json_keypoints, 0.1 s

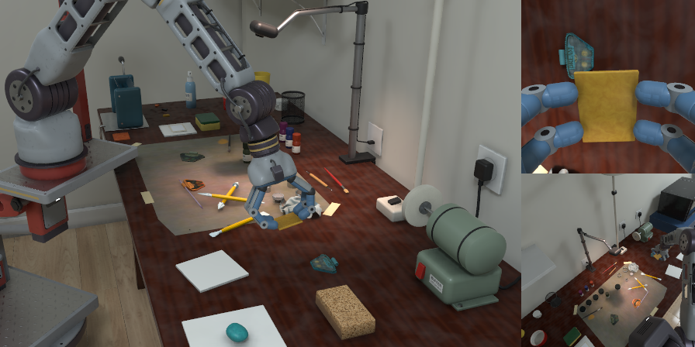R 962 -31 84, 32 -1 -95, -73 -64 -24, 43, tips 18 -30 132, 18 29 130, -18 29 130, -18 -29 130. Base. Camera 1383 -991 648, -41 82 -40, 89 45 0
{"arm": {"points": [923.1, -29.8, 198.0, 984.8, -11.2, 92.0, 939.0, -51.6, 76.9], "thumb": [18.4, -30.4, 131.5], "index": [18.4, 28.5, 130.5], "middle": [-18.4, 28.8, 130.4], "ring": [-18.4, -29.4, 130.4]}, "base": [0.0, 0.0, 0.000]}

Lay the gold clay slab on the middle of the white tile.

{"arm": {"points": [887.3, -67.0, 198.9, 941.4, -56.7, 89.6, 904.7, -85.8, 79.2], "thumb": [18.4, -28.4, 131.0], "index": [18.4, 24.3, 128.8], "middle": [-18.4, 24.5, 129.1], "ring": [-18.4, -24.3, 128.4]}}
